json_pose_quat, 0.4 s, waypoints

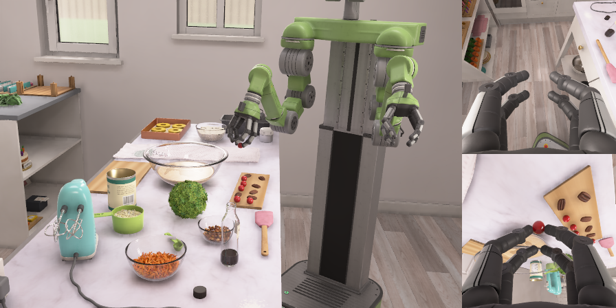R 491 -184 1037, 44 -4 -89, 11 99 1, 15, tips 18 -16 147, 18 16 147, -18 10 144, -18 -10 144. L 474 386 1156, 64 30 -71, 43 -90 0, 31, tips 18 24 147, 18 -23 147, -18 -24 147, -18 23 147. Base. Camera 1854 785 1519, -77 -56 -30, -60 80 3
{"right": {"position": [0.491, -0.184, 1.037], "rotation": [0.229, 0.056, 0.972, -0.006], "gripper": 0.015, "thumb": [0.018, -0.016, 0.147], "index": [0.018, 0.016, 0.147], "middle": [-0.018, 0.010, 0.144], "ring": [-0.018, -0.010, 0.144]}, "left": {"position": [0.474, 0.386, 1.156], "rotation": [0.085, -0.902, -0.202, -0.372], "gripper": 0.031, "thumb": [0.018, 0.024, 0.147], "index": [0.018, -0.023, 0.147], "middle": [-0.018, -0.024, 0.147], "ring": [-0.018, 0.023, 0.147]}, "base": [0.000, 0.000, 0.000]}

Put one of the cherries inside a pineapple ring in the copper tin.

{"right": {"position": [0.487, -0.332, 1.053], "rotation": [0.265, 0.234, 0.934, -0.054], "gripper": 0.001, "thumb": [0.018, -0.011, 0.145], "index": [0.018, 0.010, 0.145], "middle": [-0.018, 0.010, 0.145], "ring": [-0.018, -0.010, 0.145]}, "left": {"position": [0.475, 0.385, 1.156], "ring": [-0.018, 0.024, 0.147]}}
